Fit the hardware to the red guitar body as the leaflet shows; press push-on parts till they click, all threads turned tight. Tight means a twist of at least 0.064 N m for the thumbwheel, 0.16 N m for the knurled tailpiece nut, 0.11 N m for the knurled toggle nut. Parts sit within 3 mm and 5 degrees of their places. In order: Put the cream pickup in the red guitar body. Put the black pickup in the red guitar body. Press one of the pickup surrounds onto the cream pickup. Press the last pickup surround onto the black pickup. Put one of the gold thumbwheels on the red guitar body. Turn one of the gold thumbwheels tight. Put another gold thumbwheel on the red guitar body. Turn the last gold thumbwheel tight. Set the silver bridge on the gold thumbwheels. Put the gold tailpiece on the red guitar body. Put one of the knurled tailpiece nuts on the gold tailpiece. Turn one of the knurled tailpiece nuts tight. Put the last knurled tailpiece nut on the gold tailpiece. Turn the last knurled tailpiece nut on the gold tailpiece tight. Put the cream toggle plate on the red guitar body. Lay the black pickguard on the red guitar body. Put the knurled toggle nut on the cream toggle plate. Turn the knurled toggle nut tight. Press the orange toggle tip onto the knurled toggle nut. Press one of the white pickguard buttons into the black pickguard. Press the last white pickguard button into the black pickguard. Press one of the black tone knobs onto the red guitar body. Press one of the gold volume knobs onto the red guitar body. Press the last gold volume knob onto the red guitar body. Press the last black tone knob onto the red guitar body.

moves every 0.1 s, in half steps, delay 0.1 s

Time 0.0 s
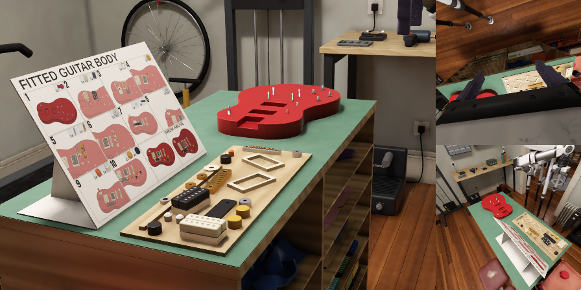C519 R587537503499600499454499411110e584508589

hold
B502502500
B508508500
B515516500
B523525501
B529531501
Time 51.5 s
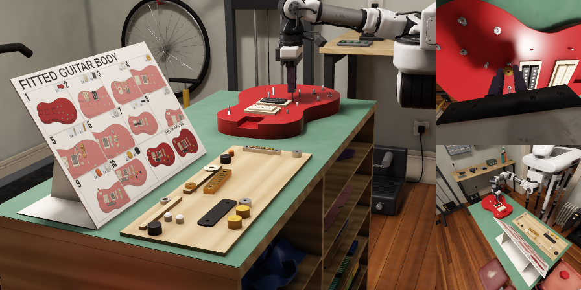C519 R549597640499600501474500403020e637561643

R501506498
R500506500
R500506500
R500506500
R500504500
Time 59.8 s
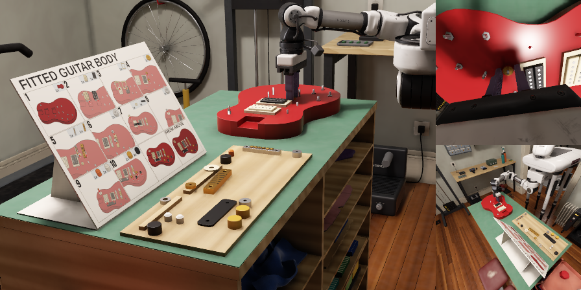C519 R549602639499600500457500410026e638561643

hold
R500500500500502500486
hold
hold
hold
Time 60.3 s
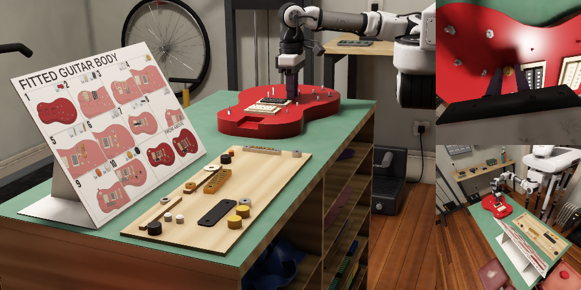C519 R549602640499600500461500408026e638561643

hold
hold
hold
hold
R500500500500544500490
R500500500500590500500
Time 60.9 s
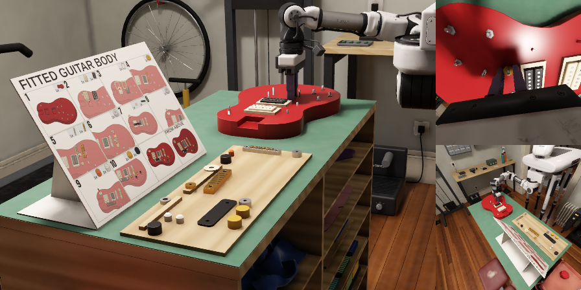C519 R549602640499600500450500413019e638560643

R500500500500610500500
R500500500500612500500e507460488
R500500500500612500500
R500500500500612500500
R500500500500610500500
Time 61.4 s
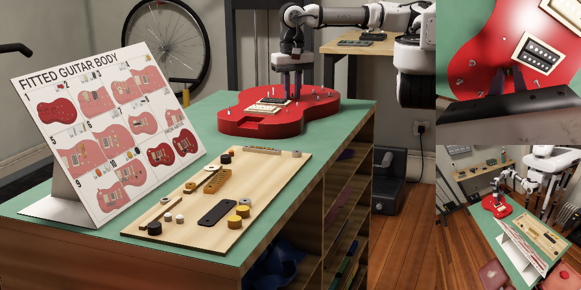C519 R549602640499600501401499486019e640552640

R498500499500610500500
R498500499500612500500e502490497
R498500499500612500500
R498500499500612500500e501506503
R498500499499612502500e502504501
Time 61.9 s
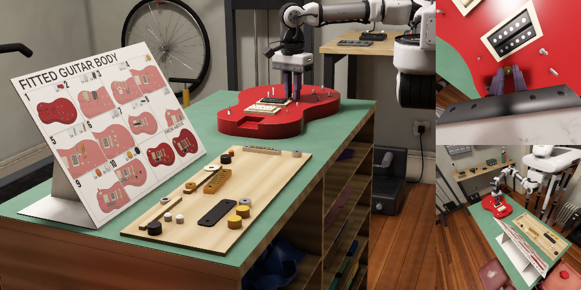C519 R549602639500600501445499583019e640546638

R498500499499612502500e500514504
R497500501500612500500
R497500501500610500500e499504502
R497500501500610500500e501506503
R497500501499612502500e500500500
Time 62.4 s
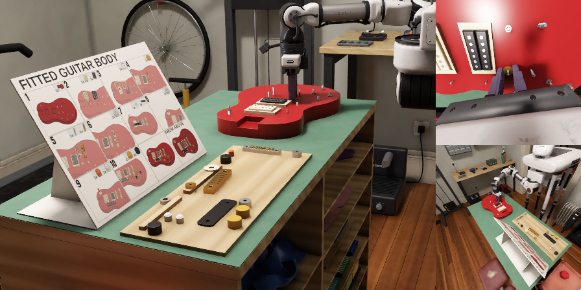C519 R549602639500600501542500591019e640547639

R497500501500612500500e502502501
R497500501500612500500
R497500501500612500500e502504501
R499500502500612500500e502502501
R499500502500612500500e501506503
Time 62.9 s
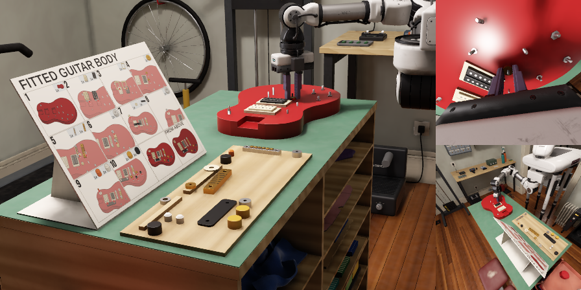C519 R549602639500600500598500521019e640546638

R499500502500612500500e500500500
R499500502500612500500e501508503
R499500502500612500500e499504502
R499500502500606500500
R501500503500586500500
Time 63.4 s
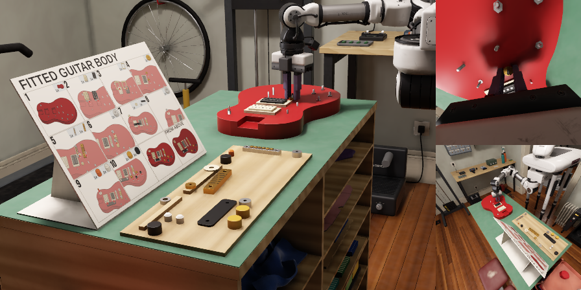C519 R549602639499600500563501422019e640546638

R501500503500562500510
R502500501500534500507
R502500501500512500500
hold
hold
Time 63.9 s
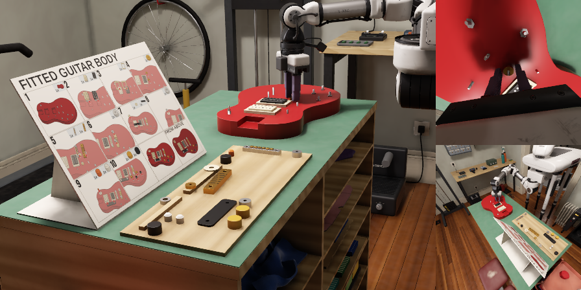C519 R549602639499600500537501407026e640543637

hold
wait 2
R500500500500456500500e498524511
R498500499500410500500
R497500501500390500500
R500500500502388501500
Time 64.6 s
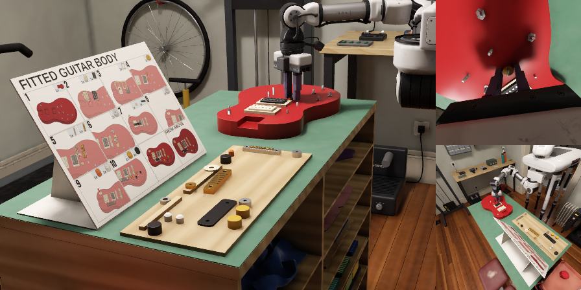C519 R549602639499600500572501430026e640549639

R500500500502388501500
R500500500500388500500e494540513
R500500500500388500500
R500502500500388500500
R500500500502388501500
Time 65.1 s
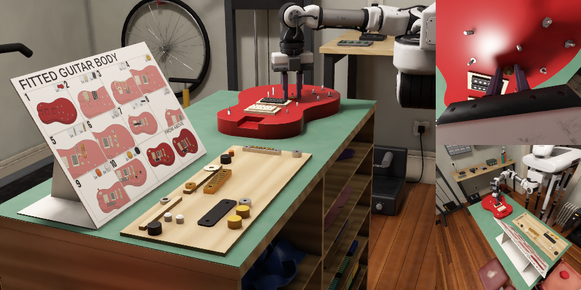C519 R549602639499600500599501515026e639557642

R500500500502390501500e500502500
R500500500500390500500
R500500500500388500500e497502501
R498502499500388500500e501492498
R500500500502388501500
